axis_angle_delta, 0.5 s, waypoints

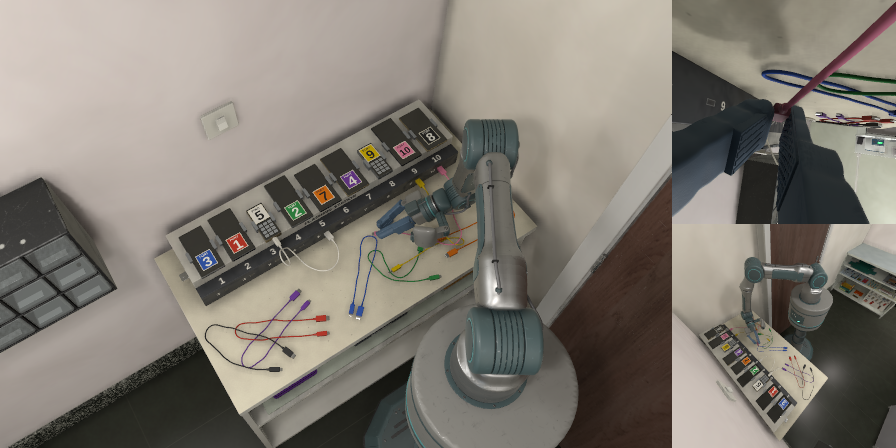R 520 -88 852, 27 84 -47, -92 37 13, 10. Base. Camera -120 429 2403, 42 -24 -88, -55 -84 -3

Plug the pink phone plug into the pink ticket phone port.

position: 2.3 -7.5 4.0; rotation: -0.07 0.03 -1.00 26.1; gripper: 0.0
base: 0.0 0.0 0.0
